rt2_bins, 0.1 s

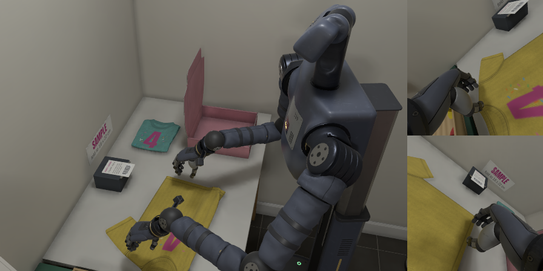R 445 -232 83, 3 -2 -100, 93 -37 4, 36, tips 15 21 124, 21 72 125, 4 73 125, -13 73 121, -28 75 109. L 582 99 82, 4 -1 -100, -92 38 -4, 36, tips 15 -21 124, 21 -72 125, 4 -72 125, -13 -73 122, -27 -75 109. Base. Camera 417 977 1264, -3 -77 -63, -100 4 0

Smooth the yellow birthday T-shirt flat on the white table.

0 135 126 121 128 130 129 159 128 128 128 128 128 128 128 128 128 128 128 128 128 128 128 134 126 122 129 130 127 159 128 128 128 128 128 128 128 128 128 128 128 128 128 128 128 128 128 128
